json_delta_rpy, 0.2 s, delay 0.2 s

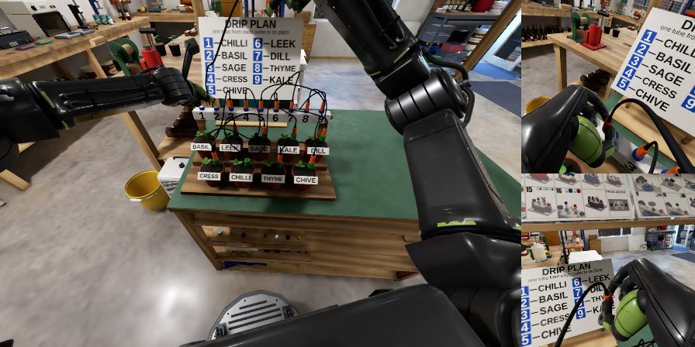R 657 -169 447, 73 23 -65, 58 -71 39, 2, tips 17 34 106, 18 57 109, 6 45 62, -10 43 56, -22 42 51. L 711 30 221, 46 -60 -65, -81 -59 -3, 2, tips 19 -34 106, 19 -57 108, 6 -45 62, -10 -43 56, -22 -42 51. Base. Camera 101 -17 492, 65 -14 -74, -21 -98 0

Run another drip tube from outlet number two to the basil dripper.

{"right": {"position": {"x": 0.6, "y": -1.0, "z": -0.4}, "grip": 0.00}, "left": {"position": {"x": 1.4, "y": -2.0, "z": -4.4}, "grip": 0.00}}
